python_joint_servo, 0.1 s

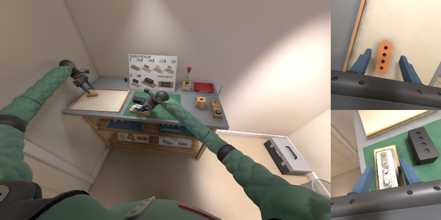R joints 39 10 -53 102 -123 63 -19, 699 259 47, 13 80 -59, 99 -16 0, 60. L joints 51 59 -38 65 -98 95 -83, 830 715 67, 5 -29 -96, -98 -18 0, 62. Torso joints 726. Base. Camera 144 16 604, 70 7 -71, 11 -99 0
right.servo_j([0.682, 0.182, -0.918, 1.781, -2.154, 1.106, -0.328])
right.gripper.move(0.060)
left.servo_j([0.887, 1.037, -0.655, 1.141, -1.705, 1.654, -1.442])
left.gripper.move(0.062)
torso.move(0.726)
base.move(0.000, 0.000, 0.000)

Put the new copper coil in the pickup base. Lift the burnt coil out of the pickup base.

right.servo_j([0.681, 0.181, -0.919, 1.783, -2.159, 1.107, -0.322])
left.servo_j([0.868, 1.027, -0.661, 1.123, -1.709, 1.625, -1.454])
base.move(0.000, 0.000, -0.001)
